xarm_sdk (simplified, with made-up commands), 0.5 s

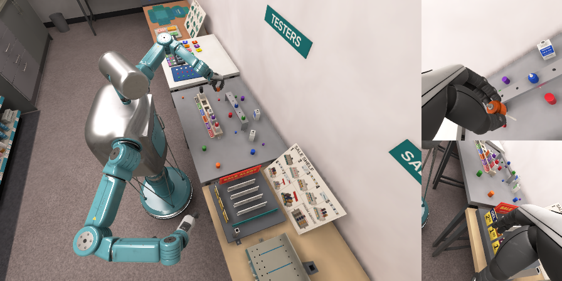R 280 -484 188, 0 0 -100, 51 86 0, 96, tips 15 -12 123, 21 106 124, 4 106 125. L 502 351 233, 2 0 -100, -87 -49 -1, 19, tips 15 -30 125, 24 -64 125, 6 -65 125. Base. Camera 380 -660 1114, 3 56 -83, 100 -9 -2
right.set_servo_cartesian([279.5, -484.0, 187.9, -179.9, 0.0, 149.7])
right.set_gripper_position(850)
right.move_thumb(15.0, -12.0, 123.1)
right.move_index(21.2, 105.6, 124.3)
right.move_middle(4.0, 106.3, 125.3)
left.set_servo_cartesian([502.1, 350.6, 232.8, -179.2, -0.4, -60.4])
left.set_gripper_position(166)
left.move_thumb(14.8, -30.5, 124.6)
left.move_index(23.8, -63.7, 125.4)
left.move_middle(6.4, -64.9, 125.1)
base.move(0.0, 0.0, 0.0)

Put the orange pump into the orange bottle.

right.set_servo_cartesian([279.9, -484.0, 188.0, -180.0, 0.0, 149.6])
left.set_servo_cartesian([441.5, 299.9, 182.4, -179.4, -0.7, -41.2])
left.set_gripper_position(34)
left.move_thumb(17.4, -48.5, 119.4)
left.move_index(22.1, -53.7, 122.5)
left.move_middle(6.2, -57.2, 122.3)
